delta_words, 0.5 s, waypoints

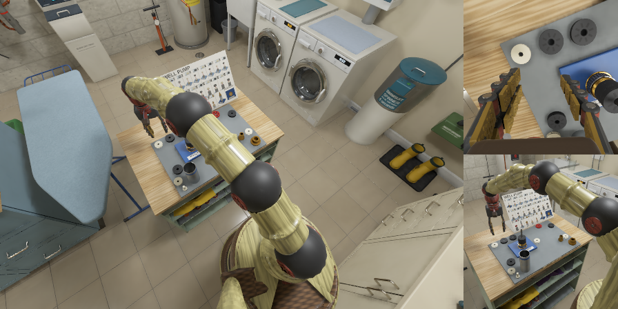R -371 775 578, 1 100 0, 96 -1 29, 57. Camera 1732, 0 87 49, 100 -1 0

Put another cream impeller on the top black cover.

R left 47 down 93 away 4 cw 11 tipleft 1
